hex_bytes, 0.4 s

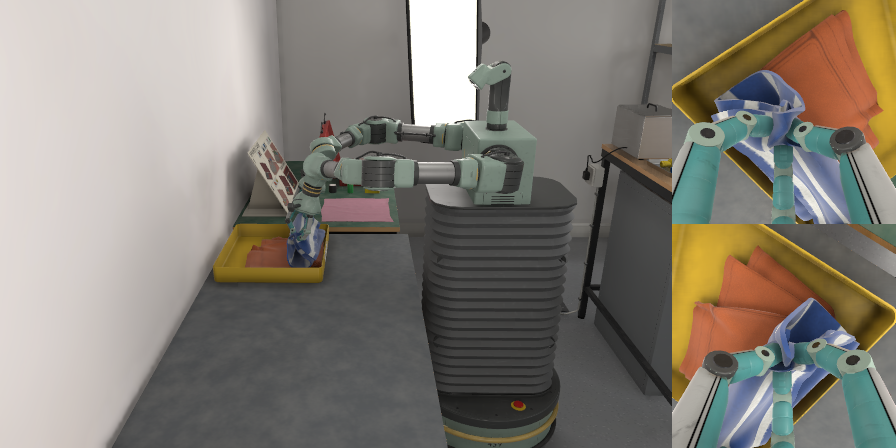R -125 709 1925, -31 95 1, 95 31 -5, 9, tips 0 -8 145, 10 8 143, -15 7 143. L -135 711 1719, -31 95 2, -95 -31 5, 11, tips 0 8 145, 15 -9 143, -12 -8 143. Base. Camera 1542, -1 37 93, 100 2 0

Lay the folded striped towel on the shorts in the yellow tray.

8056F696D86B80C7F8F6880080080080080080080080080080990A9607937EE7FAFEF800800800800800800800800800800800800
